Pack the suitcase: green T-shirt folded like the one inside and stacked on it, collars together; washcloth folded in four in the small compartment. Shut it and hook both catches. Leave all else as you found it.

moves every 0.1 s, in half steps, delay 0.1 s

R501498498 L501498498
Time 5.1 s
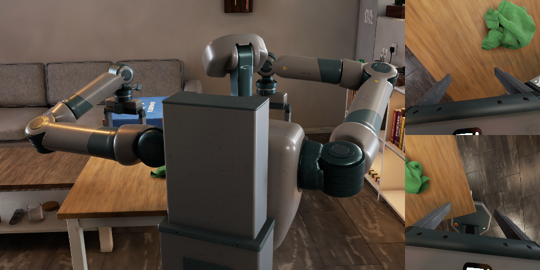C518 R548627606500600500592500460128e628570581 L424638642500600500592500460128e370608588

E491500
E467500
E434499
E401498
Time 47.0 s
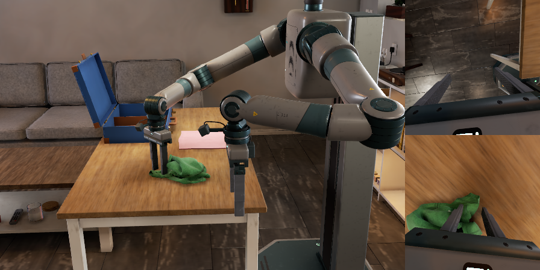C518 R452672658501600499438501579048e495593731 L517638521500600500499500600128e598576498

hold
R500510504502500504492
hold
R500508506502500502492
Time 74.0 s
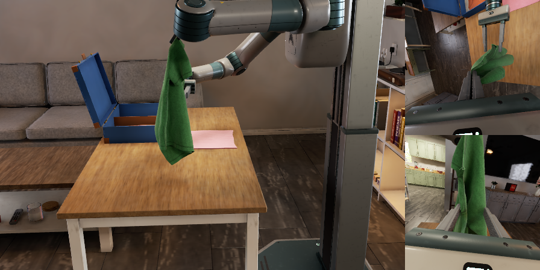C518 R467599658487510401401498513066e537587783 L470546644443581508582557501002e492520561

hold
hold
hold
hold
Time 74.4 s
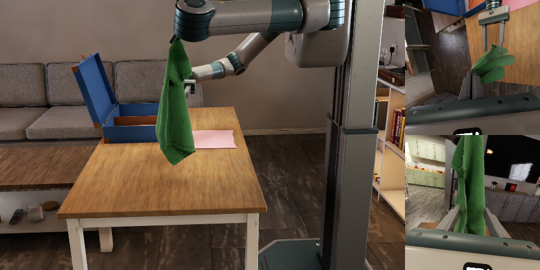C518 R467599658487510401401498513066e537587783 L470546644443581508582557501002e492520561

hold
hold
hold
hold
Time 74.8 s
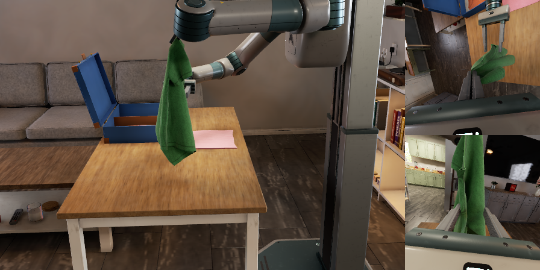C518 R467599658487510401401498513066e537587783 L470546644443581508582557501002e492520561

hold
hold
hold
hold
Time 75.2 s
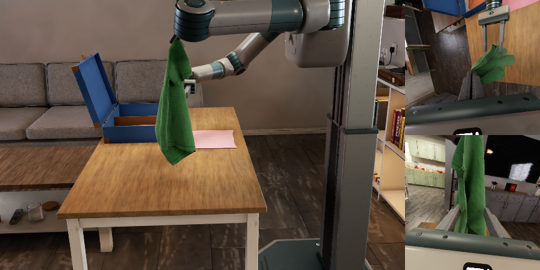C518 R467599658487510401401498513066e537587783 L470546644443581508582557501002e492520561

hold
hold
hold
hold
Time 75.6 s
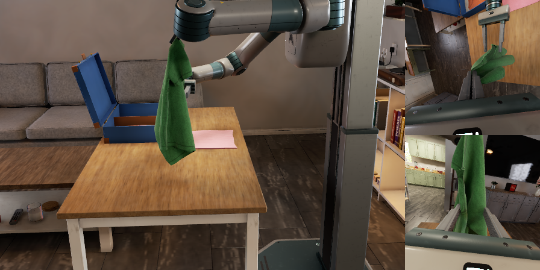C518 R467599658487510401401498513066e537587783 L470546644443581508582557501002e492520561

hold
hold
R504498500500500500490
R508498498500500500490
R512498498500500500490
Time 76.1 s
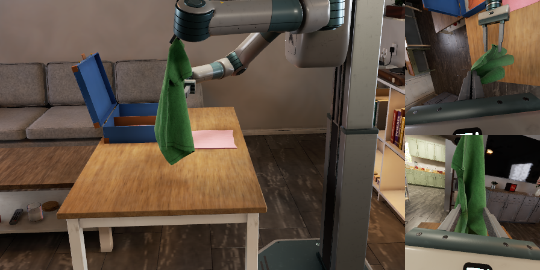C518 R468599658487510401401498513056e537587783 L470546644443581508582557501002e492520561

R514498498500500500490
R516498498500500500490
R516498498500500500490
R516498498500500500490
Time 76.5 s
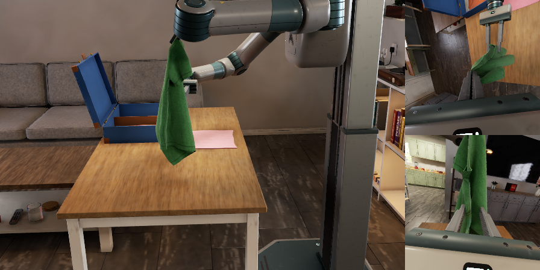C518 R469599657487509401401498513036e538587784 L471546644443581508582557501002e492520561

R516498498500500500490
R516498498500500500490
R512498498500500500490
R508498498500500500478
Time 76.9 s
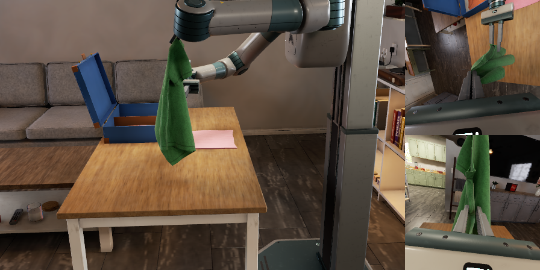C518 R471599657487510401401498513016e539587785 L470546644443581508582557501002e492520561

hold
R504498498
hold
hold
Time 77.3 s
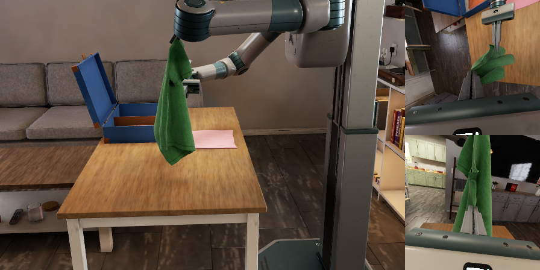C518 R472599657487509401401499513002e540587785 L470546644443581508582557501002e492520561

hold
hold
hold
hold
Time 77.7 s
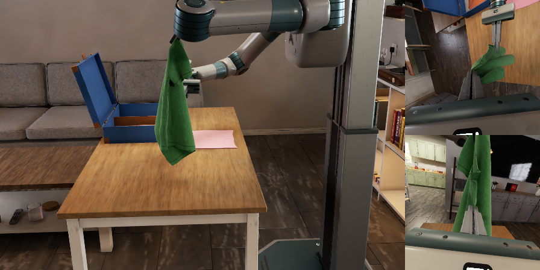C518 R472599657487509401401499513002e540587785 L471546644443581508582557501002e492520561

hold
hold
hold
R496490510512502506500 L498500488e508488478
R492482522526506510500e484468516 L494504474500500502500e519476458
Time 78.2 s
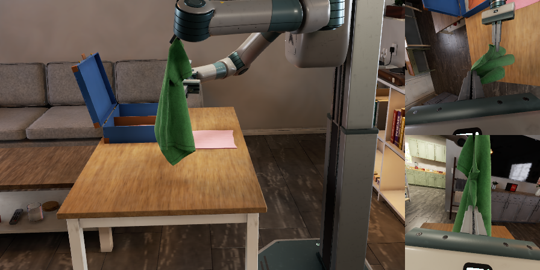C518 R472599657487510401401499513002e540587785 L470546644443581508582557501002e492520561

R486474534536510515500e449384563 L491504464500500504500e527464442
R483472540540512515500e437356571 L491506460500502504500e531462436
R481470546540512517500e429328571 L489504458500502504500e533460436
R481470550540512517500e441336557 L487504458e535462439
